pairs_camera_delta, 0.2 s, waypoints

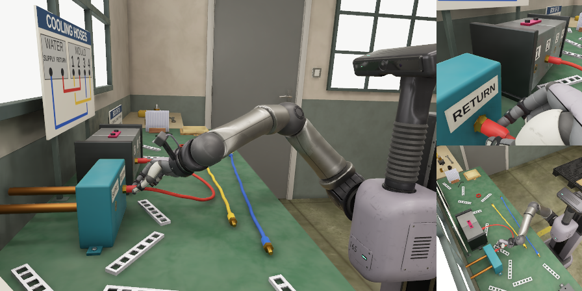R -188 96 687, -72 68 -7, -33 -24 91, 7, tips 13 25 104, 14 50 106, 5 38 53, -8 36 47. Base. Camera 1184, 4 -97 -23

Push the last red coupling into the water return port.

position x=+1 y=-3 z=-1 rotation rx=+0.2 ry=-0.3 rz=+0.0 grip=+3 thumb thumb_x=-1 thumb_y=-2 thumb_z=-1 index index_x=-1 index_y=+2 index_z=-1 middle middle_x=+0 middle_y=+0 middle_z=+0 ring ring_x=+0 ring_y=+0 ring_z=+0 | base forward=+0 left=+0 turn_left=+0.0
